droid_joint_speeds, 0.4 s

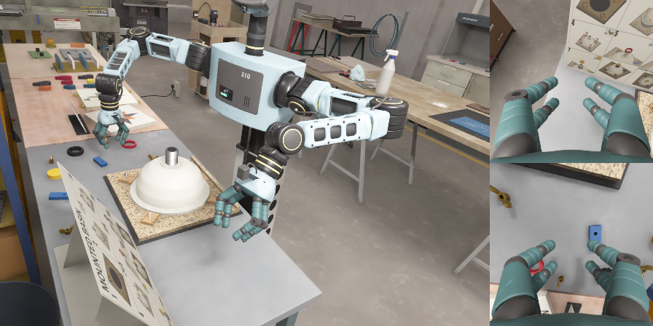R joints 107 80 -124 119 -96 73 -135, 391 -339 77, 0 0 -100, 100 -10 0, 45, tips 19 -30 131, 19 31 131, -19 31 131, -19 -30 131. L joints -37 102 36 111 -102 52 -55, 556 385 230, 62 -1 -79, -1 -100 1, 38, tips 18 27 131, 19 -27 131, -19 -27 131, -19 27 130. Torso joints 773. Base. Camera 1007 714 712, -71 -50 -50, -64 76 13

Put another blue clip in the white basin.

[0.00, 0.02, 0.00, 0.00, 0.00, 0.00, -0.02, 0.60, 0.000, 0.000, 0.000, 0.000, 0.000, 0.000, 0.000, 0.000, 0.000, 0.000, 0.000, 0.000, 0.01, 0.01, 0.00, 0.02, -0.01, 0.01, 0.03, 0.66, 0.000, 0.000, 0.000, 0.000, 0.000, 0.000, 0.000, 0.000, 0.000, 0.000, 0.000, 0.000, 0.000, 0.054, 0.084, 0.204]
